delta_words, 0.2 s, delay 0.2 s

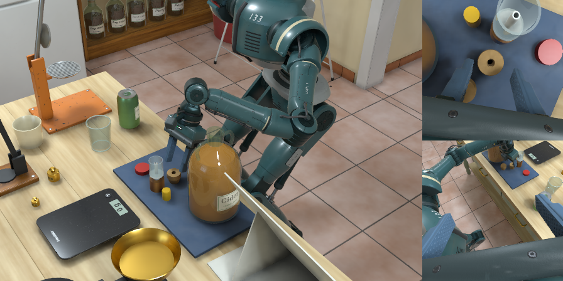R -33 592 1755, 11 57 -81, -96 -14 -23, 110. L -81 984 1212, -26 93 -26, -68 1 73, 51. Base. Camera 1054, 1 60 80, 100 -1 0

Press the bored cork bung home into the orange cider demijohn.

R right 0 L left 5 down 24 near 9 tipaway 0 B500500500
